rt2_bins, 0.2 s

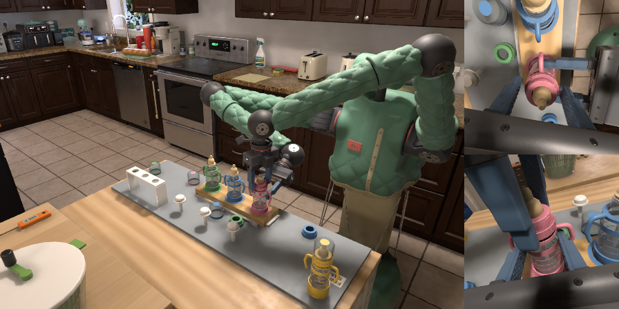R 735 -148 103, 96 0 -30, 0 -100 0, 48. L 743 -150 145, 0 -1 -100, -96 27 0, 60. Base. Camera 1521 376 721, -69 -57 -45, -63 78 -1

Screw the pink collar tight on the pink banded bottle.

0 128 128 128 128 128 128 167 128 128 128 128 128 169 116 128 128 128
